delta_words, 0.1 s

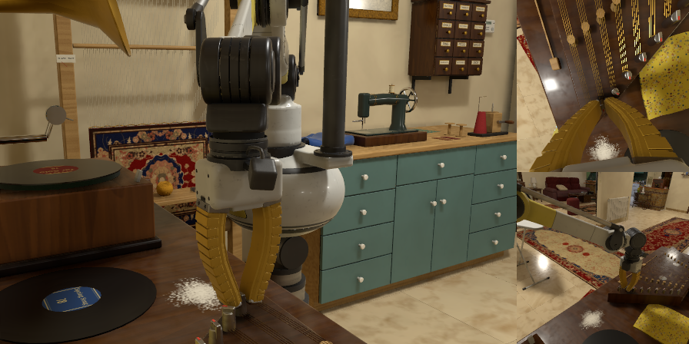R -21 263 542, 0 100 0, -87 0 -50, 6. Camera 343, 0 20 98, 100 0 0

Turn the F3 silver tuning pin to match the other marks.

R right 1 down 1 ccw 1 open 15
